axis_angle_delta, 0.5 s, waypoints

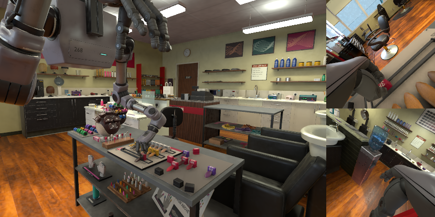R 541 -209 504, 6 12 -99, 100 3 7, 96, tips 15 -12 123, 26 105 124, 5 106 125, -16 106 122, -40 102 103. L 158 250 45, 3 -4 -100, 28 96 -3, 11, tips 15 -32 125, 22 -60 125, 5 -58 125, -12 -43 56, -28 -40 51. Base. Camera 785 -486 431, -55 82 -13, 83 56 1

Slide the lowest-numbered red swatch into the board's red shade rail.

right position: 0.0 0.0 0.0
left position: 0.1 0.1 0.8; gripper: 1.3; thumb: 0.0 0.1 0.0; index: 0.0 -0.1 0.0; middle: 0.0 -0.1 0.0; ring: 0.0 0.0 0.0; little: 0.0 0.1 0.1
base: 0.0 0.0 0.0
